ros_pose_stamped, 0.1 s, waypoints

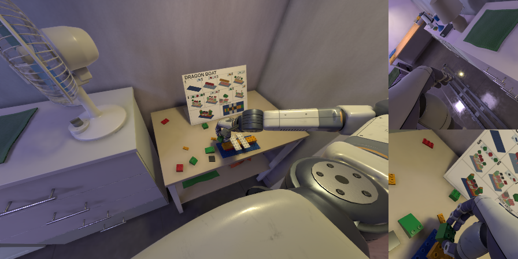R 408 -363 87, 0 0 -100, 100 -2 0, 25, tips 15 25 124, 23 66 125, 6 64 124, -10 42 56, -22 42 50. L 323 242 522, -5 4 -100, -45 -89 -2, 96, tips 15 12 123, 21 -106 124, 4 -106 125, -13 -107 122, -28 -104 102. Base. Head -29 48. Camera 119 -38 601, 58 -33 -74, -49 -87 0
right_pose: {position: {x: 0.4081, y: -0.3630, z: 0.0865}, orientation: {x: 0.715, y: 0.699, z: 0.001, w: 0.001}}
right_gripper: {position: 0.0247}
right_thumb: {thumb_x: 0.0148, thumb_y: 0.0254, thumb_z: 0.1238}
right_index: {index_x: 0.0234, index_y: 0.0662, index_z: 0.1251}
right_middle: {middle_x: 0.0055, middle_y: 0.0642, middle_z: 0.1243}
right_ring: {ring_x: -0.0100, ring_y: 0.0424, ring_z: 0.0561}
right_little: {little_x: -0.0220, little_y: 0.0420, little_z: 0.0505}
left_pose: {position: {x: 0.3228, y: 0.2419, z: 0.5217}, orientation: {x: -0.972, y: 0.233, z: 0.029, w: 0.015}}
left_gripper: {position: 0.0960}
left_thumb: {thumb_x: 0.0150, thumb_y: 0.0120, thumb_z: 0.1231}
left_index: {index_x: 0.0211, index_y: -0.1057, index_z: 0.1242}
left_middle: {middle_x: 0.0040, middle_y: -0.1062, middle_z: 0.1253}
left_ring: {ring_x: -0.0126, ring_y: -0.1069, ring_z: 0.1215}
left_little: {little_x: -0.0282, little_y: -0.1044, little_z: 0.1022}
base: {forward: 0.0000, left: 0.0000, turn_left: 0.000}
head: {pan: -0.511, tilt: 0.840}

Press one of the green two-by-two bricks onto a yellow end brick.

right_pose: {position: {x: 0.3952, y: -0.3679, z: 0.0875}, orientation: {x: 0.747, y: 0.665, z: 0.000, w: -0.001}}
right_gripper: {position: 0.0098}
right_thumb: {thumb_x: 0.0173, thumb_y: 0.0493, thumb_z: 0.1162}
right_index: {index_x: 0.0221, index_y: 0.0541, index_z: 0.1211}
right_middle: {middle_x: 0.0055, middle_y: 0.0551, middle_z: 0.1212}
right_ring: {ring_x: -0.0100, ring_y: 0.0432, ring_z: 0.0561}
right_little: {little_x: -0.0213, little_y: 0.0412, little_z: 0.0508}
left_pose: {position: {x: 0.3229, y: 0.2419, z: 0.5217}, orientation: {x: -0.970, y: 0.241, z: 0.029, w: 0.015}}
base: {forward: 0.0000, left: -0.0003, turn_left: 0.000}
head: {pan: -0.509, tilt: 0.840}
